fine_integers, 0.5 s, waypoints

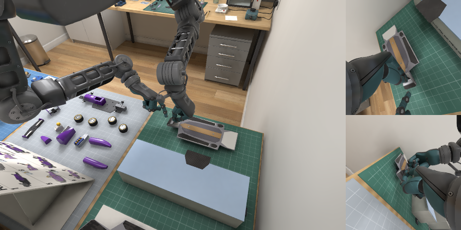R 176 -22 904, 19 -42 -89, 98 6 18, 0, tips 33 78 95, 28 109 122, 6 40 64, -10 38 58. L 285 -13 910, -43 3 -90, -90 -16 42, 0, tips 15 -41 125, 17 -51 125, 7 -45 63, -10 -43 55. Base. Camera 468 -461 1470, -27 62 -74, 92 38 -2
17571,-2191,90386,18832,19162,-2360,0,3298,7836,9471,2837,10950,12162,560,4006,6397,-998,3763,5842,28458,-1256,90950,21483,-18469,-5081,0,1497,-4129,12497,1694,-5113,12543,661,-4503,6307,-1013,-4299,5532,0,0,0

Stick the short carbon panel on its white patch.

19040,-1993,90064,18842,19164,-2351,0,3266,7791,9438,2822,10910,12137,558,4009,6389,-996,3766,5834,28250,-1172,90111,22929,-19652,-2568,0,1861,-5644,11977,1859,-4036,12154,662,-4511,6308,-1011,-4302,5525,-10,1,0
